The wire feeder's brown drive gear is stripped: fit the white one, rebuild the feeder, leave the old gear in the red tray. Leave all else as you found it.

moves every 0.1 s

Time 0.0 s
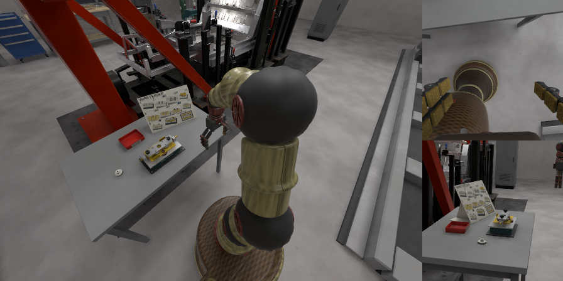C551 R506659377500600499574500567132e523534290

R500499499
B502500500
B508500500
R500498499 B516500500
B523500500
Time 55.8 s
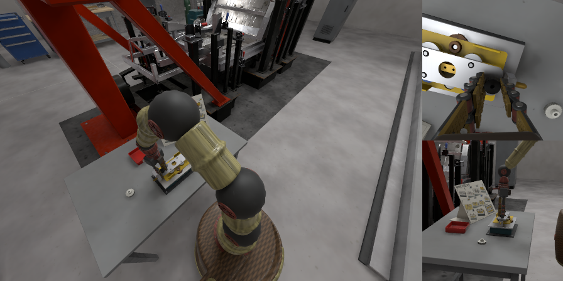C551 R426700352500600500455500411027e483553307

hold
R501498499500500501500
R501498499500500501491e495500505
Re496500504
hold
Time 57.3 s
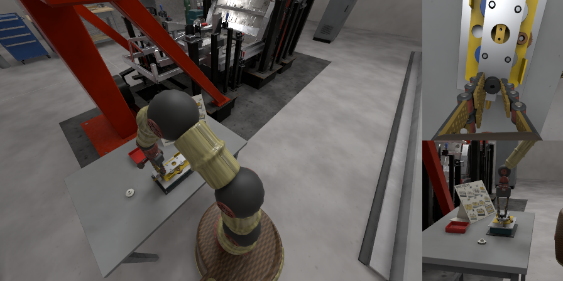C551 R426700351500600500589500455025e482553307

R500498500501441500500
R500498500500442500500
R500498500500442501500
R500498500500441501500
R499498500501441500500
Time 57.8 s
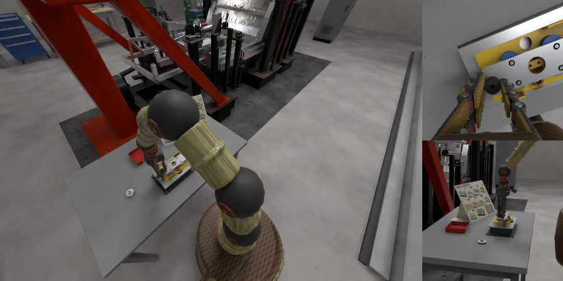C551 R426700352500600500584500555025e482553307

R499498500501441501500
R499498500500441501500
R499498500500441500500
R499498499500441501500
R499498499500442501500
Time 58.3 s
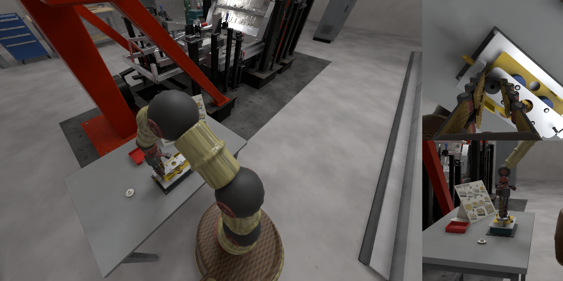C551 R426700352500600500494500600025e482553307

R499498499501442501500
R499498499500441501500
R500498499500441501500
R500498499500441501500
R500498499500441501500
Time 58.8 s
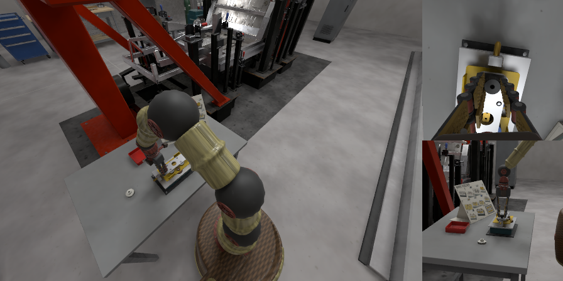C551 R426700352501600500411501545025e482553307

R500498499500441501500
R500498499500441501500
R500498499500442501500
R500498499500445501515
R500498499500464501510
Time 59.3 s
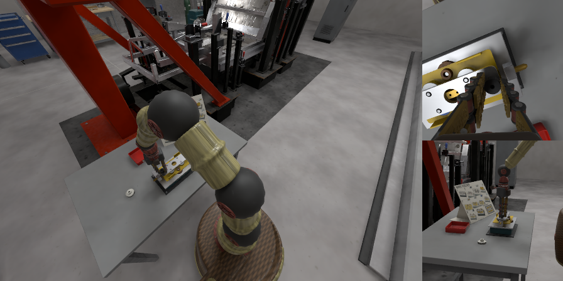C551 R426700352500600500415500447025e482553307

hold
R501498499
hold
hold
R502498500500504500500
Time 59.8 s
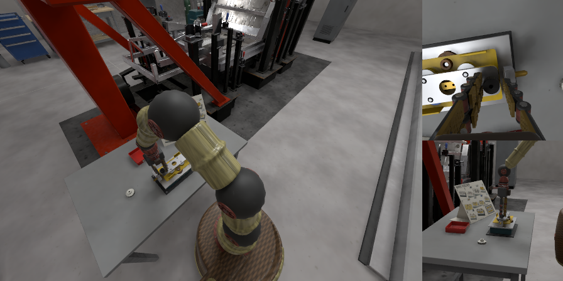C551 R426699352500600500423500437035e483553307

R502499500500523500500
R501499500500544500500
R502499499500556500500
R501498500500559500500
R502498500500559500500
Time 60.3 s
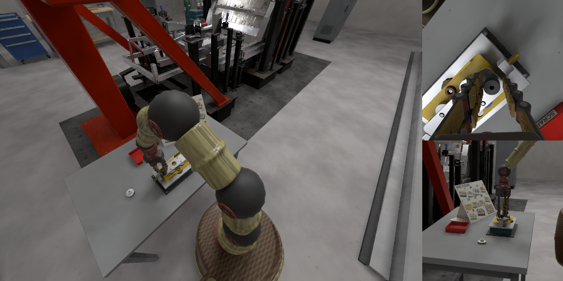C551 R426700352500600500400500504035e483553307

R501498500500559501500
R501498500500559501500
R502498500499559500500
R502499500499558500500
R501499500500558500500
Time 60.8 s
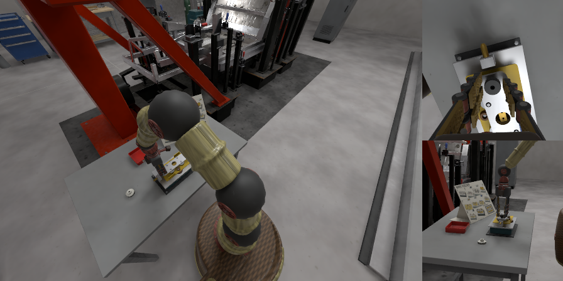C551 R426699352500600500454500589035e483553307

R501499500500559500500
R501498500500559500500
R502498500499559500500
R502498499500559501500
R502498500500559501500
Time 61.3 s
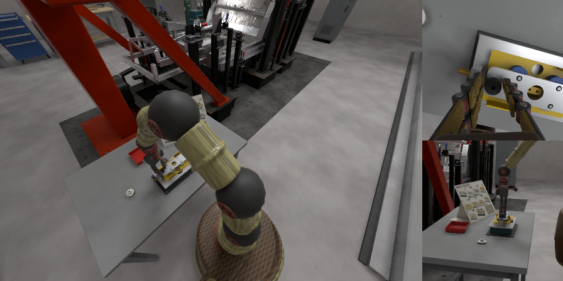C551 R426700352500600500554500584035e483553307

R501498499500558500500
R501498500499558500500
R501499500499558500500
R502499500500559500500
R502498500500559500500
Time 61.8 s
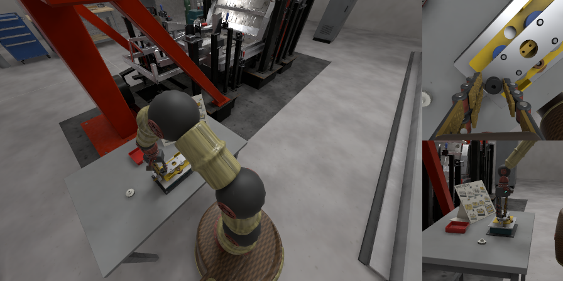C551 R426700352500600500600500496035e483553307

R501498499500559501500
R501498500500559501500
R502499500500559500500
R501498500499558500500
R501498500499558501500
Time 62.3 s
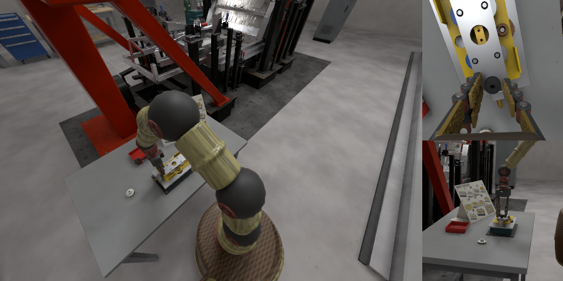C551 R426700352500600500546500411035e483553307

R501498500500559501483
R502499500500559500500
R501499499500555500500
R501498500500535500500
R502498500500514500500
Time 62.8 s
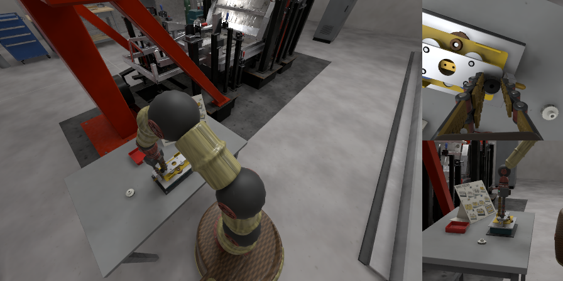C551 R426700352500600500457500410027e483553307

hold
hold
hold
hold
R501498499500476500500
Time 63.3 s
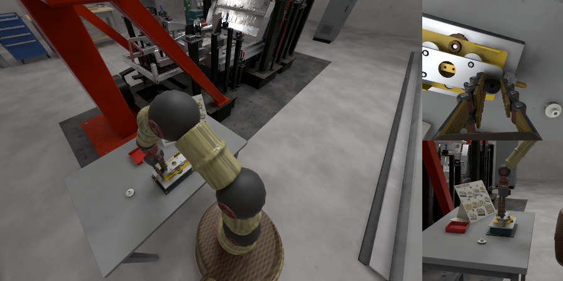C551 R426700352500600500455500411026e483553307

R501498499500453500500
R502498499500442500500
R502498499500442500500
R502498500501441500500
R501498500501441500500
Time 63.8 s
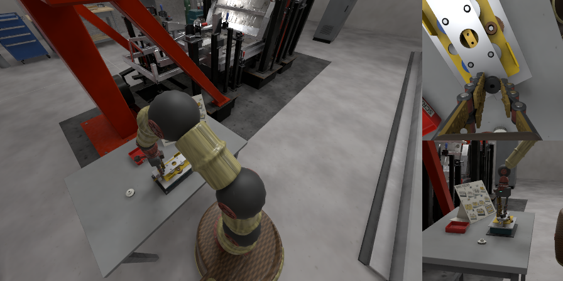C551 R426700351500600500546500411026e483553307

R501498500501441500500
R501498501501441500500
R501498501500441500500
R500498501501441500500
R500498501501441501500
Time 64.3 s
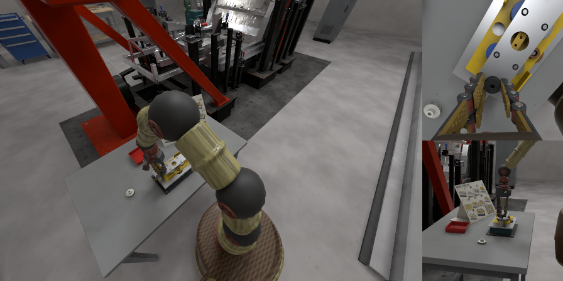C551 R426700352500600500600500495026e483554307

R500498501500442501500
R499498501500442501500
R499498501501441501500
R499498500501441501500
R499498500501441501500
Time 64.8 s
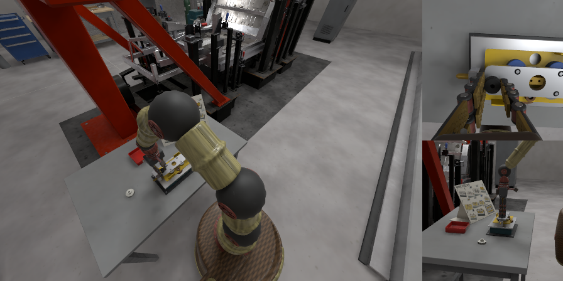C551 R426700352500600500554500584026e482554307

R499498500500441501500
R499498500500441501500
R498498499501441501500
R499498499501441501500
R499498499500442501500
